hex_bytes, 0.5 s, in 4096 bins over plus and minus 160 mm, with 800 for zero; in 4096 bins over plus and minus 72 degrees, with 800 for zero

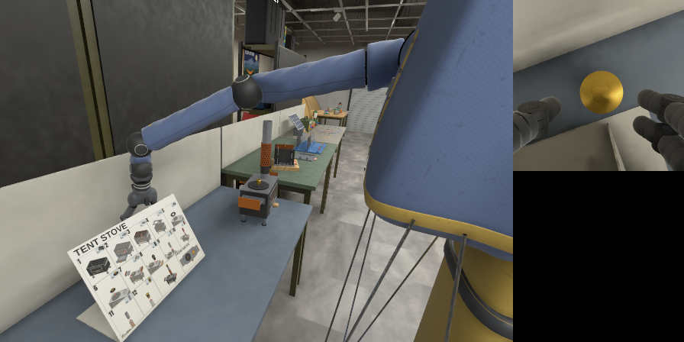R -446 581 905, -12 99 12, 72 0 69, 76, tips 0 -50 176, 15 49 178, -15 49 178. Base. Camera 721, 2 34 94, 100 -5 0

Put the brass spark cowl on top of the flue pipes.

7E780CB317FC80780E7DB800800800800800800800800800800800800
